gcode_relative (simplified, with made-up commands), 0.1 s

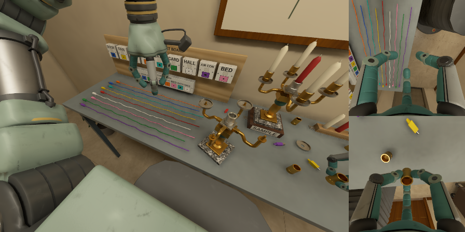R 412 -379 105, 1 0 -100, -58 -81 0, 20, tips 0 -18 146, 15 9 147, -16 9 146. L 343 223 309, 0 0 -100, -78 -63 0, 46, tips 0 31 146, 27 -16 146, -27 -16 147. Base. Camera 96 34 499, 61 30 -73, 44 -90 0

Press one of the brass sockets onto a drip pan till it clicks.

T1 G91 G1 X0.9 Y20.8 Z13.4 A0.0 B0.0 C0.0 S5.3
T2 G91 G1 X0.0 Y0.0 Z0.0 A0.0 B0.0 C0.0 S46.1
